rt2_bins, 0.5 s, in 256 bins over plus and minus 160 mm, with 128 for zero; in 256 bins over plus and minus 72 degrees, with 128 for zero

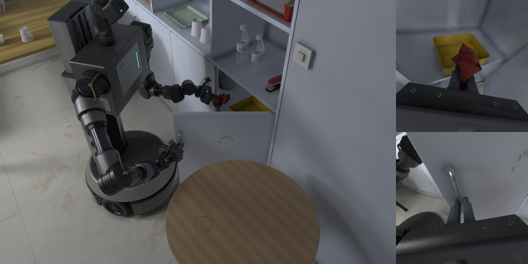R 380 -72 552, 13 94 -31, 99 -13 0, 9. L 490 309 564, 82 29 -50, 34 -94 0, 11. Base. Camera 870 -1160 1818, -24 67 -70, 95 31 -3

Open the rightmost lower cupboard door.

0 128 128 128 128 128 128 254 196 157 119 124 138 127 255 128 128 128
